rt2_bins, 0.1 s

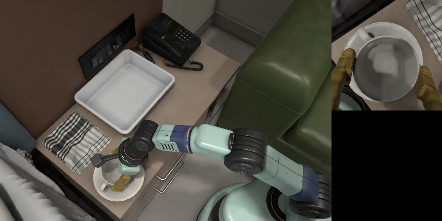R 323 375 74, 12 36 -93, 95 -31 0, 85. Camera 64 370 811, 45 -23 -86, -39 -92 4

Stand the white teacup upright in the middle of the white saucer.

0 128 128 126 128 128 128 61
